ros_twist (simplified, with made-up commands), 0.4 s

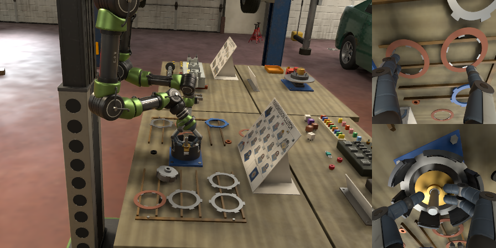R 358 -38 878, 6 -2 -100, -97 25 -6, 33, tips 0 -26 129, 12 24 130, -12 24 130. L 368 233 891, 0 0 -100, 15 99 0, 126, tips 0 76 145, 12 -74 147, -12 -74 146. Base. Camera 296 -1569 1650, 3 92 -40, 100 -1 5

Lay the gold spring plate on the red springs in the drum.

right_twist: {linear: {x: -0.039, y: 0.019, z: 0.152}, angular: {x: 0.00, y: 0.00, z: 0.00}}
right_gripper: {position: 0.040}
right_thumb: {thumb_x: 0.000, thumb_y: -0.004, thumb_z: 0.000}
right_index: {index_x: 0.000, index_y: -0.006, index_z: -0.002}
right_middle: {middle_x: 0.000, middle_y: 0.004, middle_z: 0.000}
left_twist: {linear: {x: -0.002, y: 0.000, z: 0.001}, angular: {x: 0.00, y: 0.00, z: 0.00}}
left_gripper: {position: 0.126}
left_thumb: {thumb_x: 0.000, thumb_y: 0.000, thumb_z: 0.000}
left_index: {index_x: 0.000, index_y: 0.000, index_z: 0.000}
left_middle: {middle_x: 0.000, middle_y: 0.000, middle_z: 0.000}
cmd_vel: {linear: {x: -0.001, y: 0.000}, angular: {z: 0.000}}
